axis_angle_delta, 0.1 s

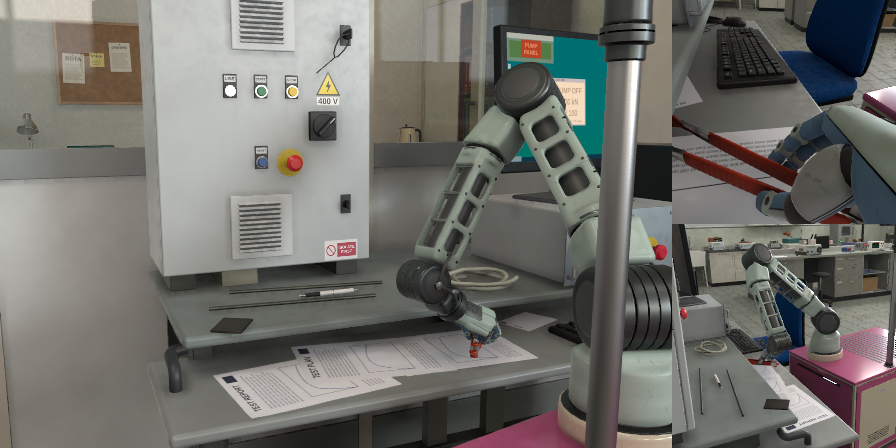R 623 -124 661, 41 -43 -80, -70 -71 2, 20, tips 14 22 104, 20 55 105, 5 53 105, -8 36 47, -18 35 43. Camera -286 813 1099, 83 -53 -16, -54 -84 0

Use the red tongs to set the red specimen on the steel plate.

position: -3.9 3.0 1.1; rotation: -0.08 0.38 -0.92 5.7; gripper: 0.5; thumb: 0.2 1.9 -0.6; index: -0.1 -1.0 -0.3; middle: 0.0 -0.8 -0.3; ring: 0.0 0.0 0.0; little: 0.0 0.0 0.0
